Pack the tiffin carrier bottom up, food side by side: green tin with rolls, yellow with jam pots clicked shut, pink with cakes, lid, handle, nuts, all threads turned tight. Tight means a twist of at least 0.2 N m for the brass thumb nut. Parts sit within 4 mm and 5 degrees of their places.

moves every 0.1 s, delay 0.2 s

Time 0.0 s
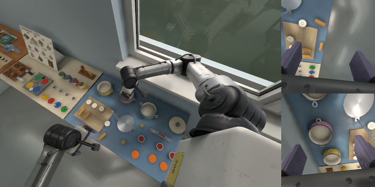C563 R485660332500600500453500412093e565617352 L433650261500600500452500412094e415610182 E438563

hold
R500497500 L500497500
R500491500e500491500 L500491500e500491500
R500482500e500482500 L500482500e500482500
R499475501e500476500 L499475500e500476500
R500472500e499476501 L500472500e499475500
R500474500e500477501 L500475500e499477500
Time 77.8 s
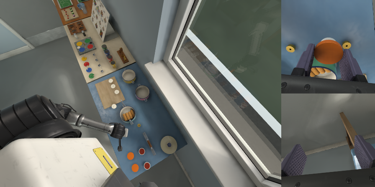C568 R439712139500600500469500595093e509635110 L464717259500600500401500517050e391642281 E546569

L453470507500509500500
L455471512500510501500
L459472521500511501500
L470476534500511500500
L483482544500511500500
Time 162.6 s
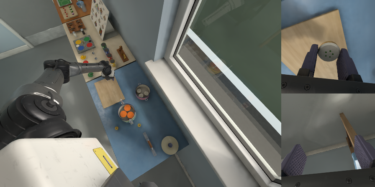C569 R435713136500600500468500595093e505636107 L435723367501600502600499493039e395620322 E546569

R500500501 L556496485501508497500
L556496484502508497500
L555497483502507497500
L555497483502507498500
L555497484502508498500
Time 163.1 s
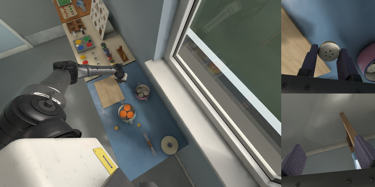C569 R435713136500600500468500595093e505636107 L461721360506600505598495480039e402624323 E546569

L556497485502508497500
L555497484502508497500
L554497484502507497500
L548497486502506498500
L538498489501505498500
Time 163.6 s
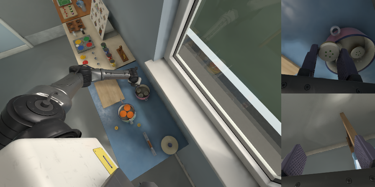C569 R435713136500600500468500595093e505636107 L492719351512599507594491466039e421632322 E546569

L521498494
L507499498
hold
hold
L500516499
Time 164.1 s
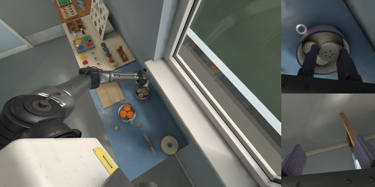C569 R435713136500600500468500595093e505636108 L503718348514599507592490462039e428634321 E546569

L499530498
L500533497
L500525499
L500514501
L500506501501500500508
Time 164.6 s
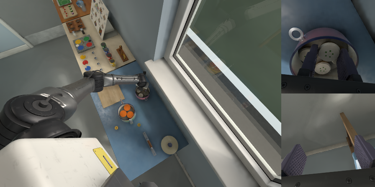C569 R435713136500600500468500595093e505636108 L503730347514599507592490462039e434638317 E546569

L500502500
hold
hold
hold
hold
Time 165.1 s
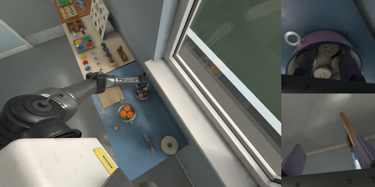C569 R435713136500600500468500595093e505636107 L503732347514599508592490461047e435639316 E546569

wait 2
L497481499
L493463498499499500500
L486462501499492501500
L482474502498485502477
L480487502497481503500
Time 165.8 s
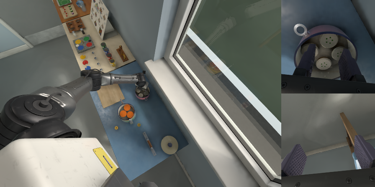C569 R435713136500600500468500595093e505636108 L500721347513599508593491465047e427635320 E546569

L480495504496481503500
L481499505496481502500
L481500504497481502500
L481500504497480503500
L481501504497480503500
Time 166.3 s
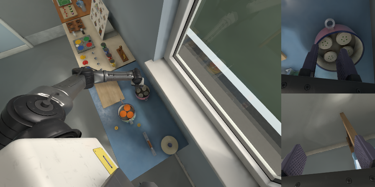C569 R435713136500600500468500595093e505636107 L490717349506600505600494499028e419633320 E546569

L481501505497481503500
L481501504497482502500
L484500503497484502500
L488500502498487502500
L494500502499493501500
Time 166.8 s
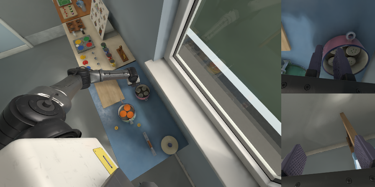C569 R435713136500600500468500595093e505636108 L480717351501600501595499532024e415633319 E546569

hold
hold
hold
L506505486
L512511472
L515515462
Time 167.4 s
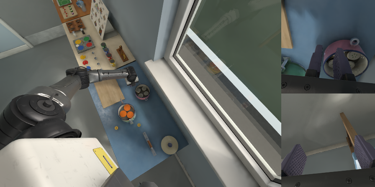C569 R435713136500600500468500595093e505636108 L479717351500600500592500538024e414633319 E546569

L514515465
L510515476
L506517487
L502519495
L500518499
